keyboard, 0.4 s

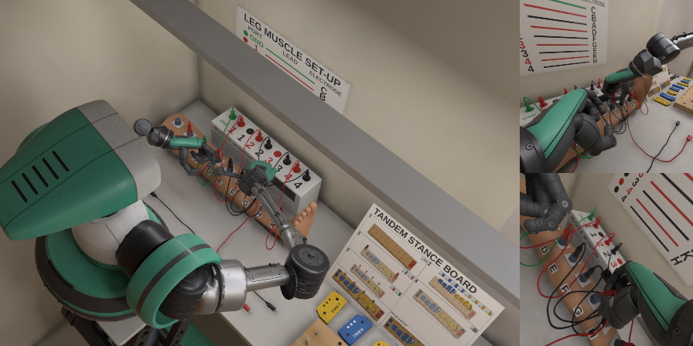R 67 1449 993, 2 100 7, 27 -7 96, 1, tips 18 34 107, 19 55 110, 7 45 63, -11 43 56, -22 42 51. L -84 1393 998, 45 72 -53, -88 24 -41, 12, tips 17 -28 107, 17 -66 107, 7 -44 74, -10 -40 66, -22 -39 59. Base. Camera 2420, 5 81 58, 100 -6 0

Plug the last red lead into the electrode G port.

R> a1 f8 s1 x1
